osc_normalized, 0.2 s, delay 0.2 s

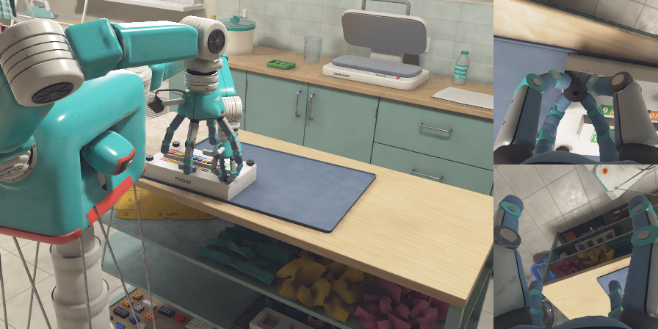R 392 -150 367, 0 0 -100, 0 100 0, 126, tips 0 -73 123, 72 0 123, 0 72 123, -72 0 123. L 297 358 75, 0 0 -100, -76 -65 0, 18, tips 0 16 121, 15 0 122, 0 -15 122, -16 0 122. Base. Camera 695 -1026 756, -22 89 -40, 97 25 4

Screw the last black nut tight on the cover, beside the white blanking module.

[0.000, 0.000, 0.000, 0.000, 0.000, 0.000, -1.00, 0.000, 0.000, 0.000, 0.000, 0.000, 0.000, 0.000, 0.000, 0.000, 0.000, 0.000, 0.000, 0.000, 0.000, 0.000, 0.002, 0.003, -0.664, 0.96, 0.000, -0.009, -0.009, -0.016, 0.000, -0.025, 0.000, 0.016, -0.025, 0.016, 0.000, -0.025, 0.000, 0.000, 0.000]
